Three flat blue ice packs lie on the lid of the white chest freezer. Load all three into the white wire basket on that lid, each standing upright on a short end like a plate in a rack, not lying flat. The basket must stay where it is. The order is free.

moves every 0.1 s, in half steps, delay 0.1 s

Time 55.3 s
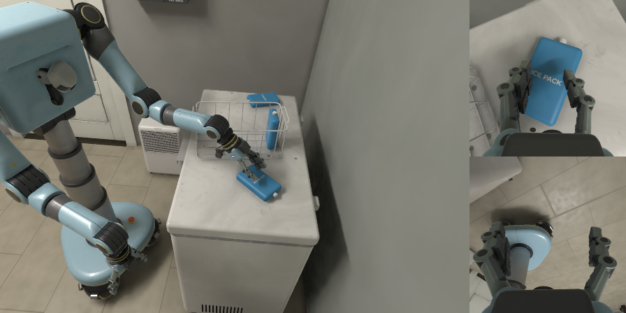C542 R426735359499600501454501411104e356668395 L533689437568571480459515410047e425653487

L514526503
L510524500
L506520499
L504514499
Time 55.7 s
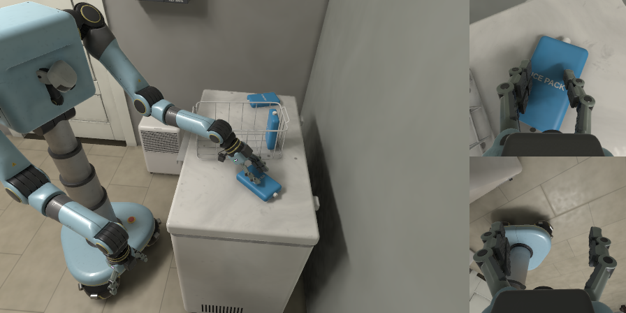C542 R426735359499600501454501411104e356668395 L536694437568571480459514410047e427651487

hold
L500502500
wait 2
L498504500
L498510500
L496514499500498500500
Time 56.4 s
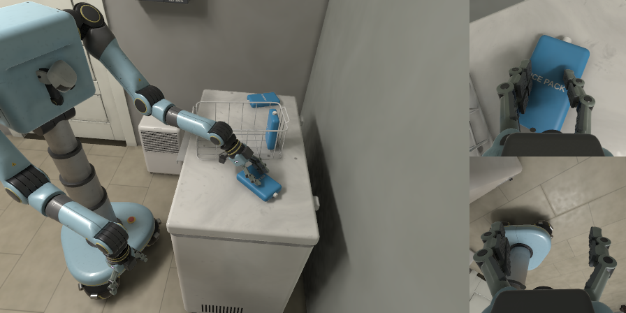C542 R426735359499600501454501411104e356668395 L536695437568570480459514410047e427650487

L494518501502494502500
L488520500501488506500
L480522500500480510500
L471524501500474512500
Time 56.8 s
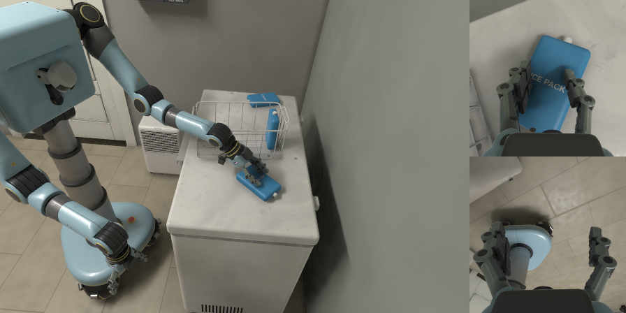C542 R426735359499600501454501411104e356668395 L535695437569571487467515407047e427650485

L467524502501470516500
L465524501501466516500
L467522502501466516500
L465522503499466516500
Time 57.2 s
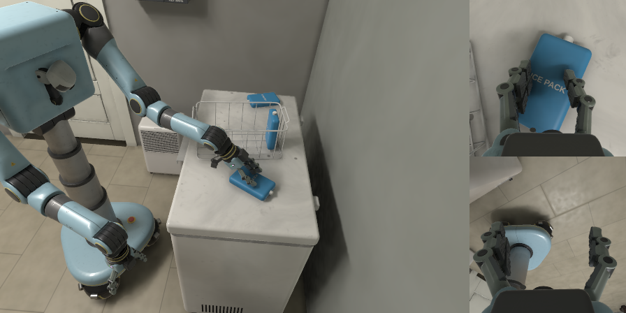C542 R426735359499600501454501411104e356668395 L529695437565576500485513402048e425647479

L464522505499466516500
L467522504497464516500
L467522504497464516500
L463520503497466516500
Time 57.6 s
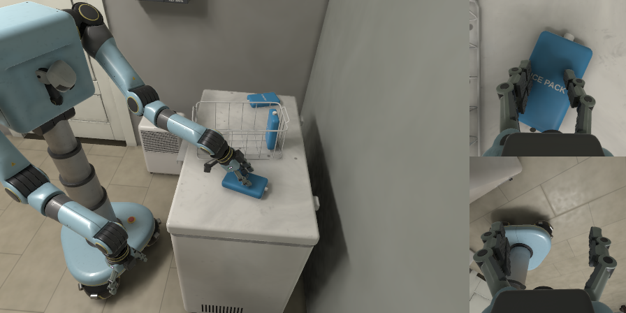C542 R426735359499600501454501411104e356668395 L522696437555582515511511401047e427641475

L462520505495466515500
L462520505495464515500
L462518505495464515500
L460518505493464513500
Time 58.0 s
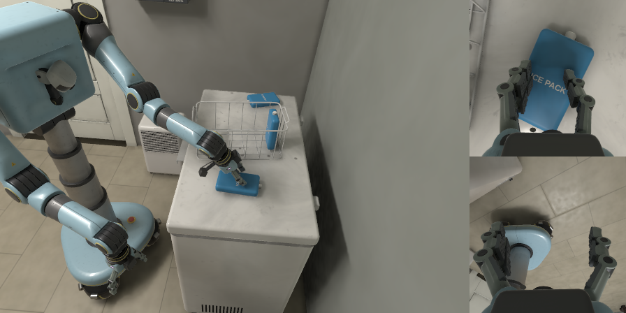C542 R426735359499600501454501411104e356668395 L516696437544587523531509405047e429635472

L460518507493464513500
L460518507491464513500
L462516507491464513500
L460516507492464511500
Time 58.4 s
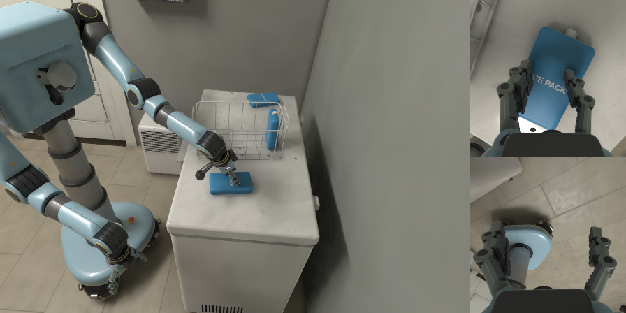C542 R426735359499600501454501411104e356668395 L509696438532591527552507415047e429633471

R500500500 L460516507492464511500
L460516505490464510500
L460516505490464510500
L460516507490464508500
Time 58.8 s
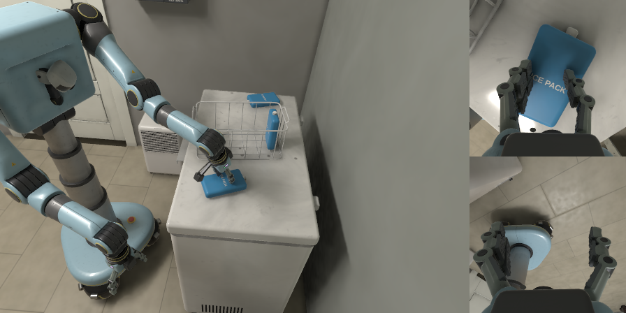C542 R426735359499600501454501411104e356668395 L502696438519594527571505430047e428635471

L460516507490464508500
L460516505491466506500
L465516503491470506500
L469516502493476505500
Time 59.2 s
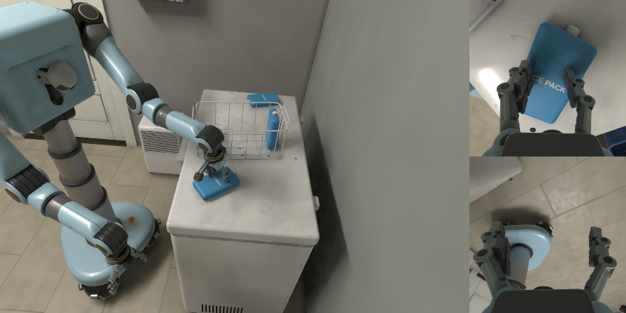C542 R426735359499600501454501411104e356668395 L495697438510597523586503449047e425641473

L475516503495480505500
L481516503497486504500
hold
hold
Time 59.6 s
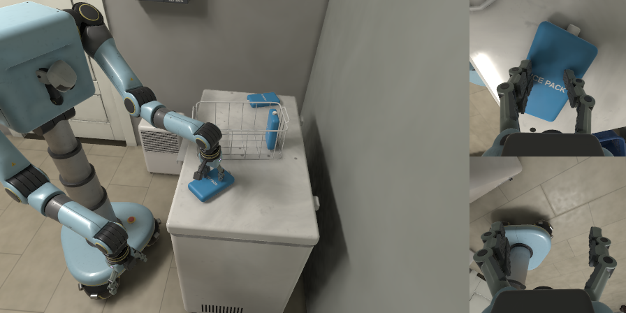C542 R426735359499600501454501411104e356668395 L491697439506598519591502459047e423644474

hold
L496500501502500502540
L496484501501500504540
L500474498495504507540
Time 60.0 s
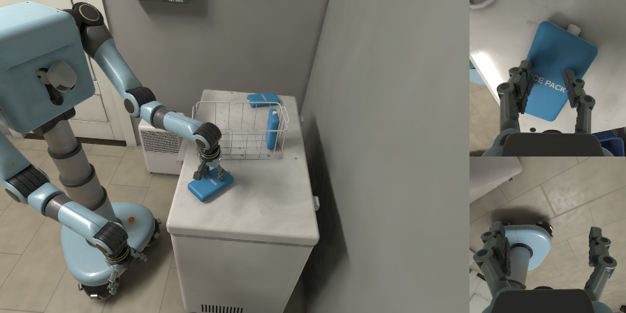C542 R426735359499600501454501411104e356668395 L491697439505598520591503459053e423644474

L505472497486508512540
L505484495479512516532
L505494493476514520500
L503500494476514520500
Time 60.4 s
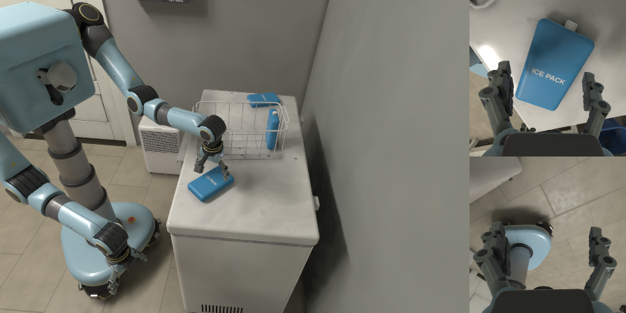C542 R426735359499600501454501411104e356668395 L492692438497600509588507453104e428642477

L503502496474514519500
L501504496474514519500
L501502496474514517500
L499502496474514517500
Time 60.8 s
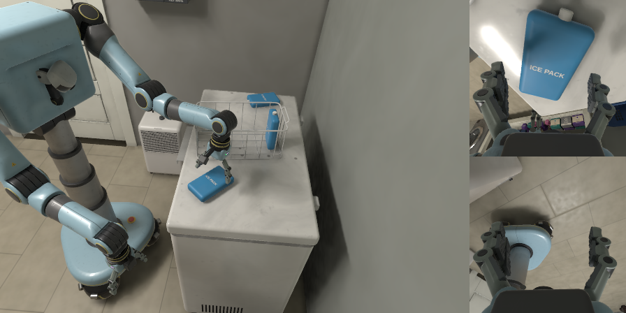C542 R426735359499600501454501411104e356668395 L492693436483598492581509442104e434639482

L496502497472514519500
L496500501472514519500
L494498501474514517500
L492500500477512514500
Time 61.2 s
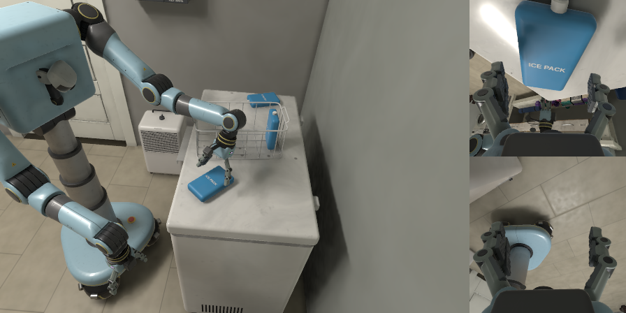C542 R426735359499600501454501411104e356668395 L492693436469592476574507433104e439635486

L494500501479508512500
L496500501486506510500
L496498501491504506500
hold
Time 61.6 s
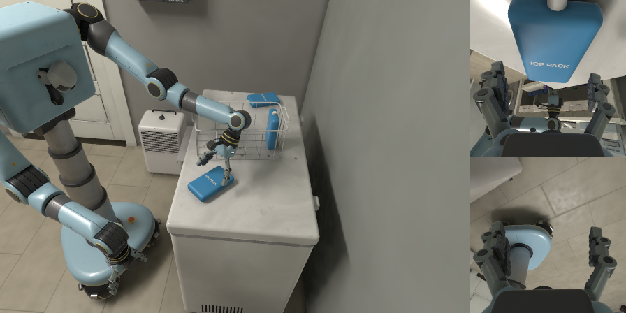C542 R426735359499600501454501411104e356668395 L491693436460585466569504428104e442631488

hold
hold
R500502500 L500498500
R500510500e500510500 Le498516502
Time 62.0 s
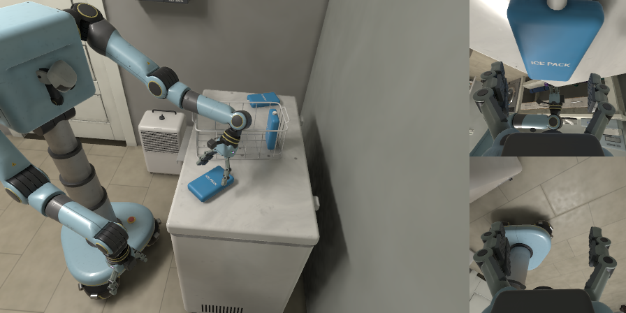C542 R426735359499600501454501411104e356668394 L490693436459585466569504427104e442632488

R500520502e500522500 Le497534504
R498528502e500532502 L498500502e495544503
R500526500e500530500 Le498538502
R500520500e500524500 L500500500e500526502
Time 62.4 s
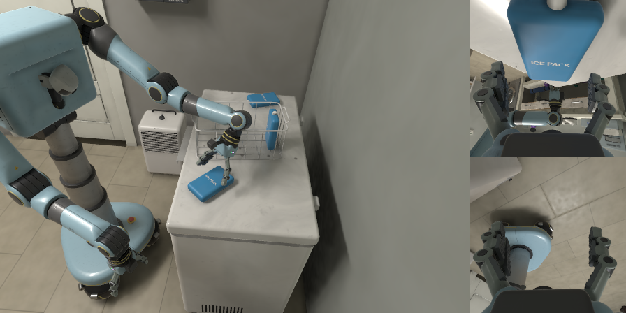C542 R426741359499600501454501411104e356674395 L490693436459585466569504427104e441639489

R500508500 Le502512500
hold
L498498502
hold
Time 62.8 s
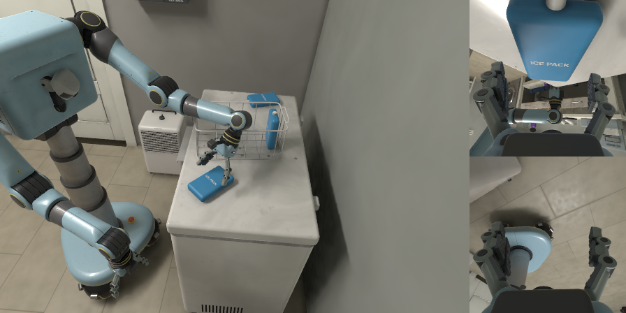C542 R426742359499600501454501411104e356675395 L490693436459585466569504427104e441641489

hold
L498512498498500500500
L499524494
L496534491498500498500
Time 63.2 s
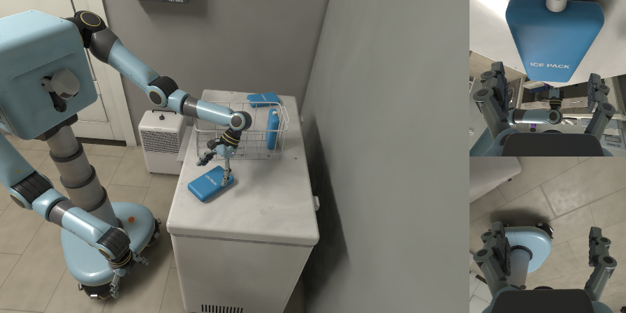C542 R426742359499600501454501411104e356675395 L490696436459584465569503427104e441641489

L494536491
L491536492
L493530495
L494522497
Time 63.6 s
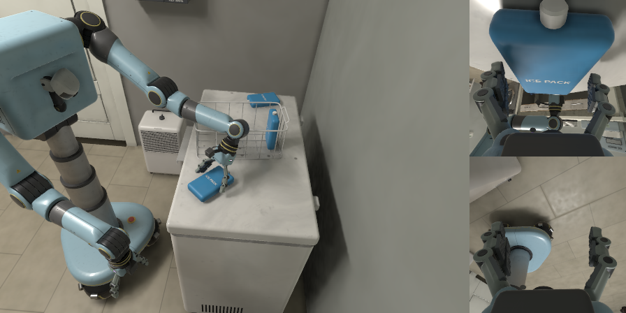C542 R426742359499600501454501411104e356675395 L489703434460585465569502427104e441641488

L496516497
hold
L498504500
hold
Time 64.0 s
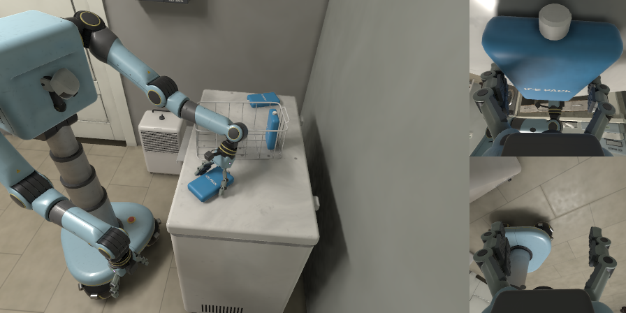C542 R426742359499600501454501411104e356675395 L488705434460585465569502427104e441640487

hold
L498504500498498500460
L500504500498498500460
L498504498498500500460
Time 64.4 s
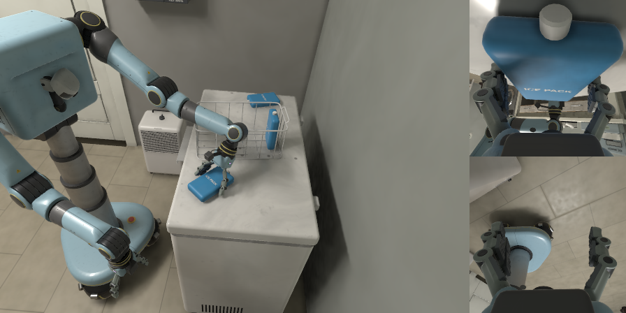C542 R426742359499600501454501411104e356675395 L488705434460585465569503428102e441641487

L500504498498500500460
L501502496498500500490
L501494496498500498490
L501484496498500498490
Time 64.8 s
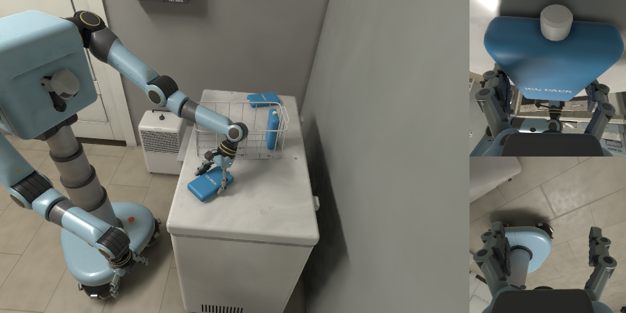C542 R426742359499600501454501411104e356675395 L488705434460585465569503428098e441641487

L500464498
L500450502
L502450502
L500462500
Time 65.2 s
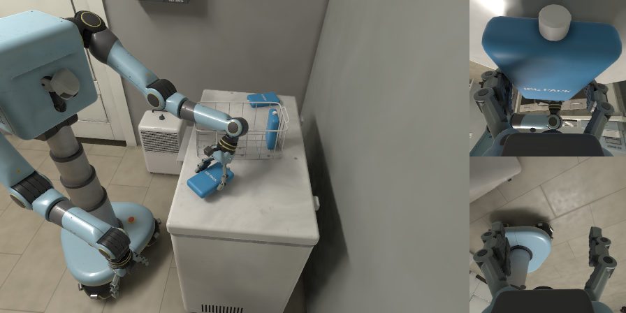C542 R426742359499600501454501411104e356675395 L489697434461585465569502428096e439644488

L500478500
hold
hold
hold
R498496500 L500492500
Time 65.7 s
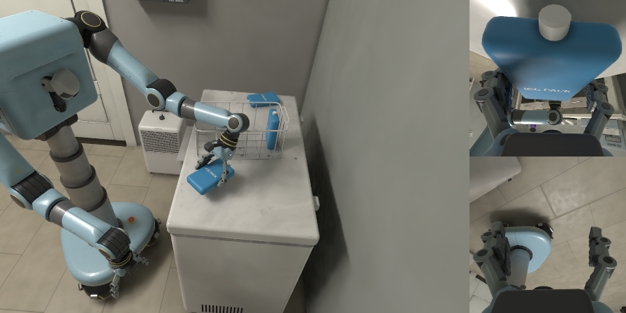C542 R426742359499600501454501411104e356675395 L489695434460585465569502428096e439643488

R498488500e500488500 L500484500e500488502
R500476500e502474500 L500472500e500474502
R500462500e502460500 L498460502e500460502
R500452500e500456500 L498450502e500454502
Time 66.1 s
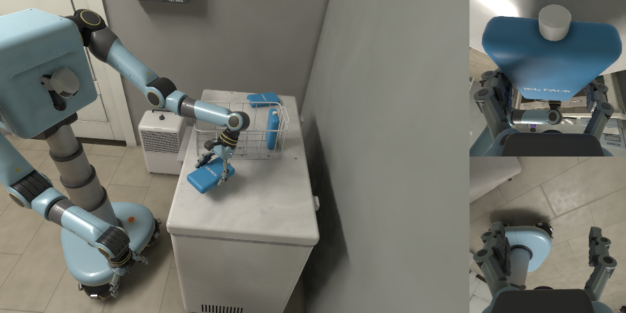C542 R426738359499600501454501411104e356671395 L489691433460585465569502428096e439639488

R498444500e500456502 L500442502e500452502
R498450500e500458500 L500446500e500454502
R498460502e500458500 L500456500e500456500
R500462502e502458500 L498460500e500456500
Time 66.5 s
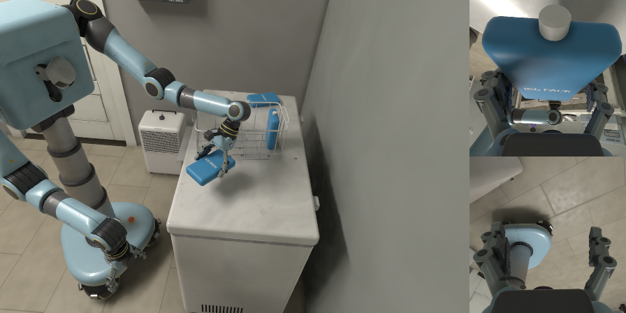C542 R426728359499600501454501411104e355662395 L489680433460585465569502428096e439629488

R500460500e502456500 L498458502e500456502
R500458500e500456500 L500456502e500454502
R498456500e500458500 L500454502e500454502
R498458502e500458500 L500456500e500456500
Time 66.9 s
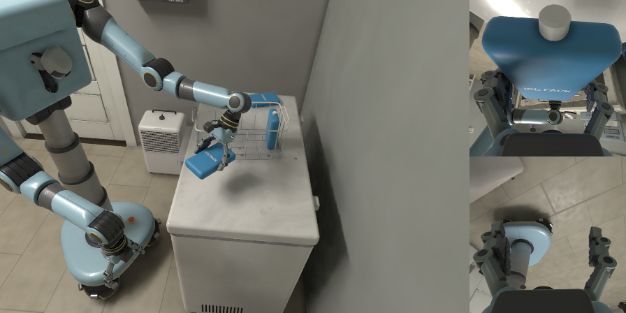C542 R426720359499600501454501411104e356653395 L489672434460585465569502428096e439620488

R498458500e500458500 L500456500e500456500
R500458500e500458500 L498456500e500456500
R500458500e500458500 L500454500e500458502
R500460502e500458500 L500458502e500458502
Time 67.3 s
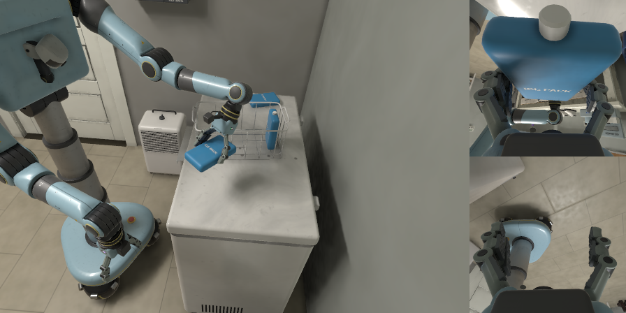C542 R426711359499600501454501411104e356644395 L489663433460585465569502428096e439611488

R498460502e500458500 L500458502e500458502
R498460502e500458500 L498458502e500456500
R498458500e500456500 L498456500e500456500
R498462500e502456500 L498460500e500456500
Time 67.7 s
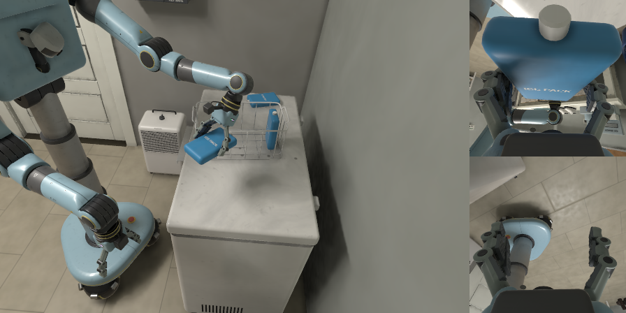C542 R426703359499600501454501411104e355635395 L489655434460585465569502428096e439602488

R500472500e502458498 L500468500e502456500
R500486502e502474500 L500482502e502474500
hold
hold
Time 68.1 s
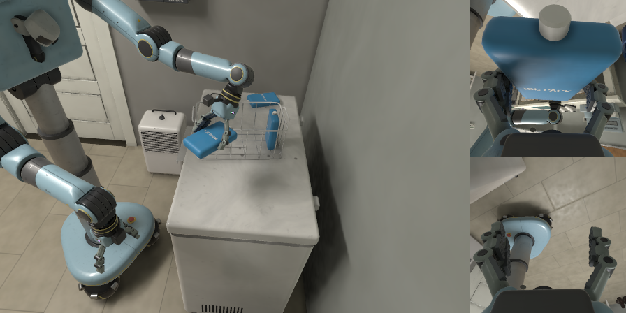C542 R426698359499600501454501411104e356630394 L489650434460585465569502428096e439596488

R498496500
hold
R498498500
L502496502498500498500
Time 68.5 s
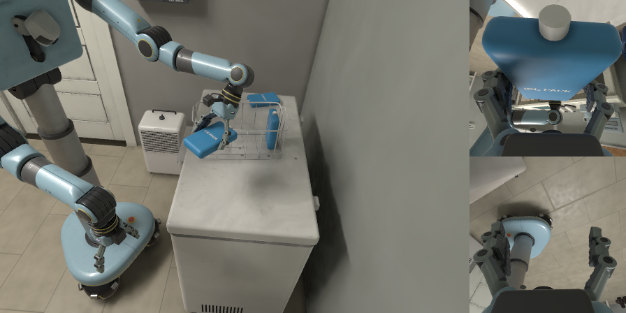C542 R426698359499600501454501411104e356630394 L489650434460585465569502428096e440596488

L507496507499500494500
L517496516500500488500
L530496522504502480500
L543496529505502472500
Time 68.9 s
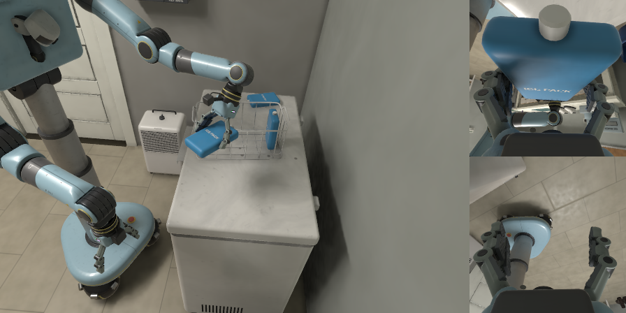C542 R426698359499600501454501411104e356630394 L491650436466587465569498427096e439599490

L554494535504502466500
L558494540505504464500
L557492543505504462500
L556488545507504463500
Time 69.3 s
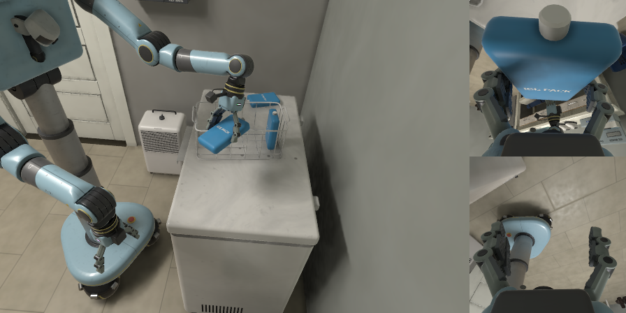C542 R426698359499600501454501411104e356630394 L504650444490595470564483425096e437604494

L556488547509504463500
L554486547509504463500
L552484549509504461500
L549482550511504461500
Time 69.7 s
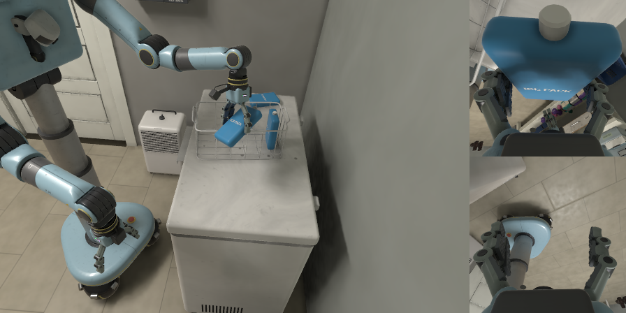C542 R426698359499600501454501411104e356630394 L514648453511596475557473422096e435609498

L548482550513506464500
L545482551513506464500
L543482553515506464500
L540482557517506467500
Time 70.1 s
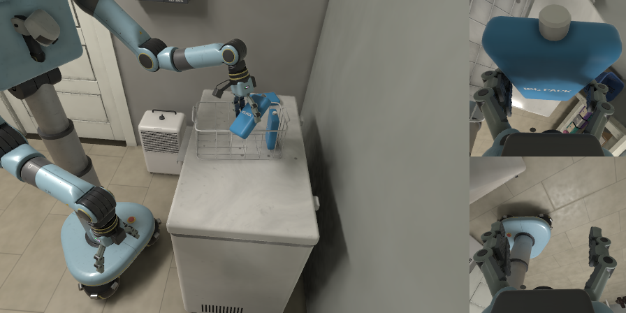C542 R426698359499600501454501411104e356630394 L524645463536592483545467417096e432614503

L536484556519506467500
L532486557521508467500
L526488558522508470500
L522492557522508472500
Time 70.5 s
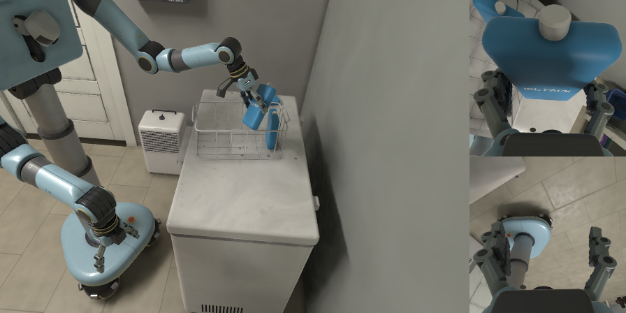C542 R426698359499600501454501411104e356630394 L532642475556583493533471410096e429619509

L519494559524508472500
L519500559526510472500
L517508558528510473500
L514524556527510475500
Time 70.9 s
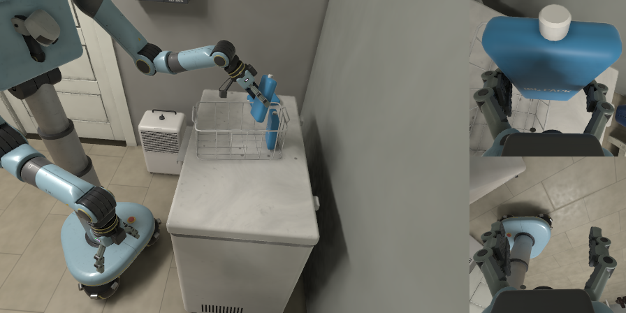C542 R426698359499600501454501411104e356630394 L536642487571571503521482404096e424624516

L513540551525512474500
L509554540521512477500
L505562529516510483500
L499556516510506490500
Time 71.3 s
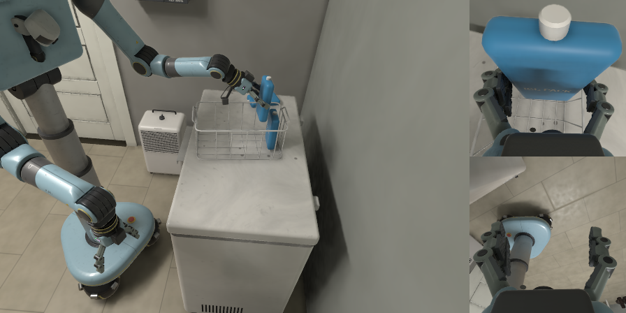C542 R426698359499600501454501411104e356630394 L539651497582557507511496401096e418629522

L497544506
L496524499502502500500
L496510499
L498500502500500500500
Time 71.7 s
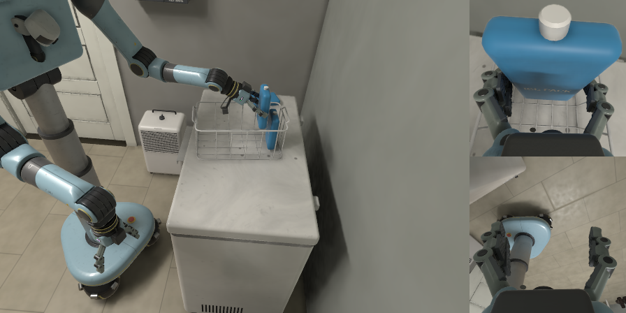C542 R426698359499600501454501411104e356630394 L539660498584554507508500400096e417630523

L498498502
hold
L498508500
L498526500500500498500
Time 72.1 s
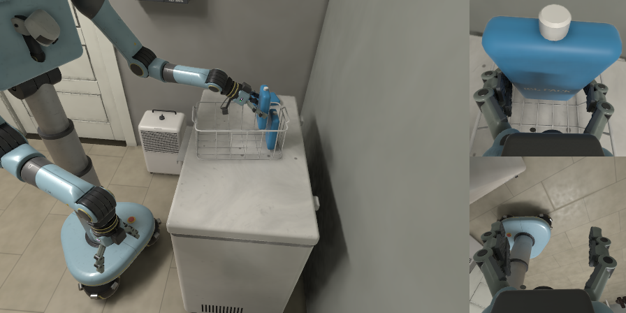C542 R426698359499600501454501411104e356630394 L539660499584554507509500400096e417630522

L498550500
L498568500
L498576500
L498578500
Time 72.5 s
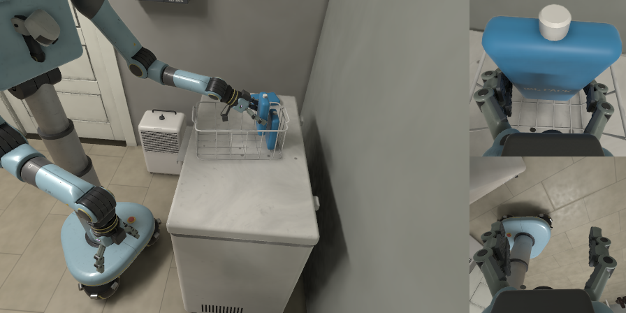C542 R426698359499600501454501411104e356630394 L540672499584553507509500400096e417629520

L496566499
L496552499
L498534500
L498520498
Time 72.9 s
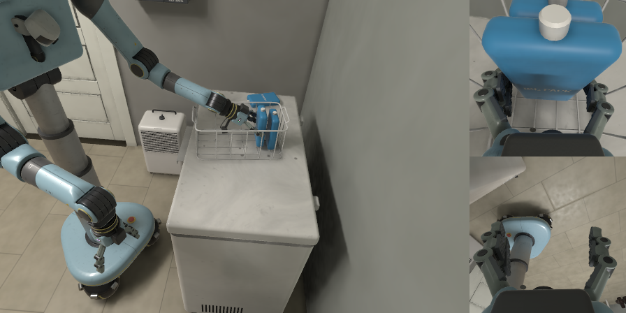C542 R426698359499600501454501411104e356630394 L540686499584553507509500400096e420627516

L498508498
hold
hold
L500498500500500500500
